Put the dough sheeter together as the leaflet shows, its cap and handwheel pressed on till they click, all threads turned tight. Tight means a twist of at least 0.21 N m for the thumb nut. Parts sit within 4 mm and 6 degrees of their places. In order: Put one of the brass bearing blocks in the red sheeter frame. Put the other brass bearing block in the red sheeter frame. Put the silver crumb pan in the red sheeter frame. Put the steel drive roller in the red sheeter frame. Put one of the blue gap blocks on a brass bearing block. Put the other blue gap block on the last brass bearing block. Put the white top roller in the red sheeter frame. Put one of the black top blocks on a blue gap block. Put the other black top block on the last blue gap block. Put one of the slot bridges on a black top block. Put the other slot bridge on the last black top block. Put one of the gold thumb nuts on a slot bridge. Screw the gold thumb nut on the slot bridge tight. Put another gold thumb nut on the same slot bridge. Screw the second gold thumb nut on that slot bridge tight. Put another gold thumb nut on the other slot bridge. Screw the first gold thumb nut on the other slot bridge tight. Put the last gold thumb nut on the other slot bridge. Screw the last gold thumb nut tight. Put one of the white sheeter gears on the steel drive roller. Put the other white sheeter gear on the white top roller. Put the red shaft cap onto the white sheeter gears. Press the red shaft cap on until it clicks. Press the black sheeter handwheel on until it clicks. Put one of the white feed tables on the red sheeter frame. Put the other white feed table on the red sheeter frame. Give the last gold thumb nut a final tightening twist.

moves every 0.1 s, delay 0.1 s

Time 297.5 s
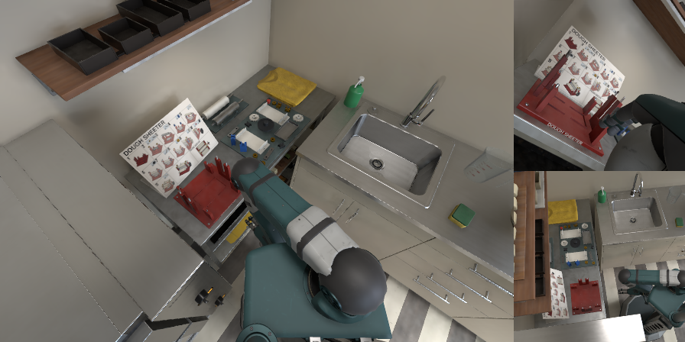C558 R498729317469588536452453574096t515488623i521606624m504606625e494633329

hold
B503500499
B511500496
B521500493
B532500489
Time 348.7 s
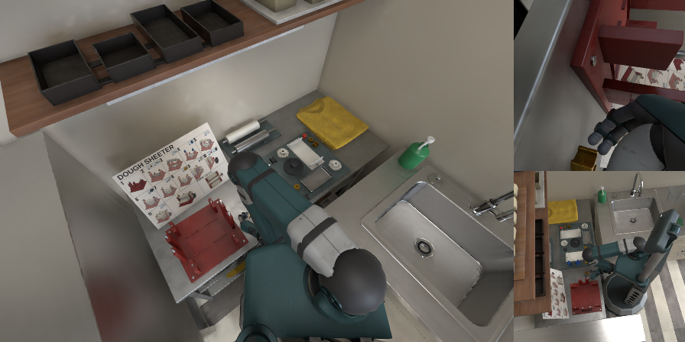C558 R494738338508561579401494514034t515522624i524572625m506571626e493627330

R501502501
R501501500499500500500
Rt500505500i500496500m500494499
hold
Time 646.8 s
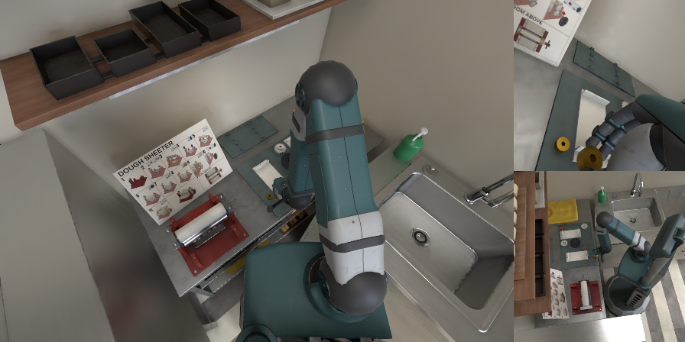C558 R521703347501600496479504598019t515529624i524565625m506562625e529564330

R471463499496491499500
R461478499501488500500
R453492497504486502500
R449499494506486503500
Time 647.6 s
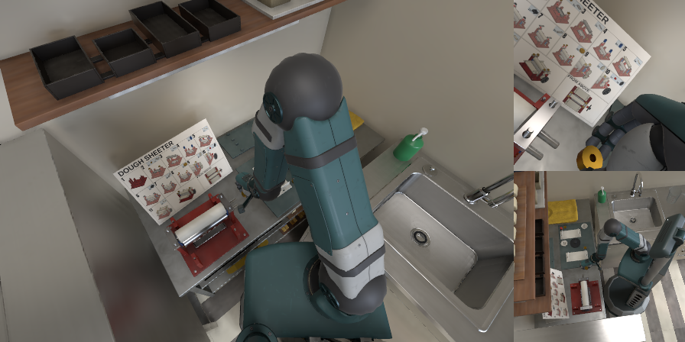C558 R486689343500600500445500583019t515529624i524565626m506562625e514549309

R447501477500485501500
R448501474500485501500
R450501471500485500500
R452500468500486500500
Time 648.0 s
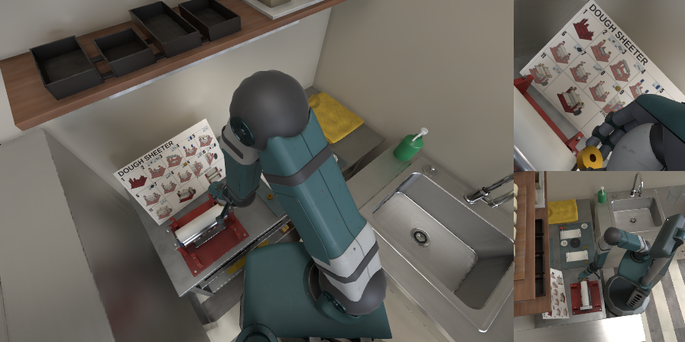C558 R464689333500600500427500569019t515529624i524565626m506562625e504551303

R455500465500486501500
R456500462500486501500
R458500460499487501500
R460500458499487500500
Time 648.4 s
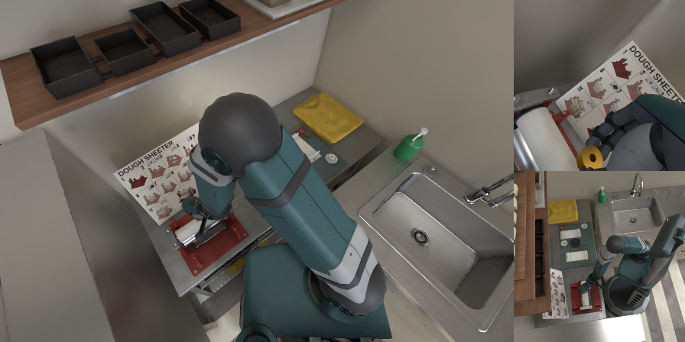C558 R446689319500600501415500552019t515529624i524565626m506562625e495552294

R462500457500487500500
R467504461500489501500
R472509466500491501500
R483508479500494500500
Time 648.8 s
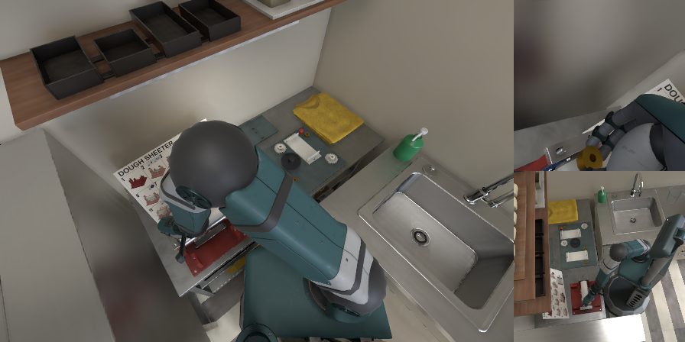C558 R431690303500600500407500536019t515529624i524565626m506562625e488554285

R494503491
hold
hold
hold
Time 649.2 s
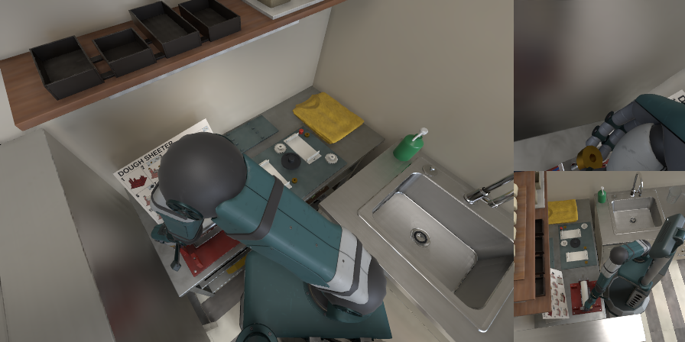C558 R428692299500600500405500533019t515529624i524565626m506562625e484556283

hold
R500500500
R500500500
hold
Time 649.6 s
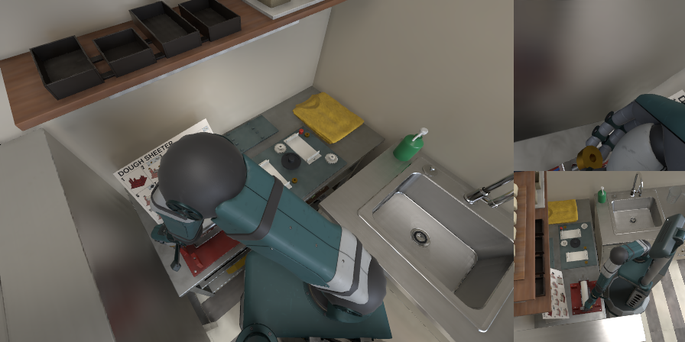C558 R428692299500600500405500533019t515529624i524565626m506562625e484556283

hold
R500506501499502501500
R501511502498504502500t502510497i499494498m500496499
R501510501
R500507500
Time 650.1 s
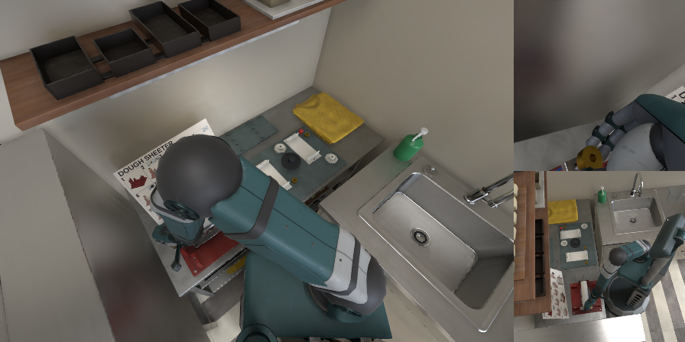C558 R428694299499600499406499535019t515529624i524565625m506562625e483558284

Rt501507499i499496499m500498500
R501501500
Rt502508498i499495499m500497499
hold
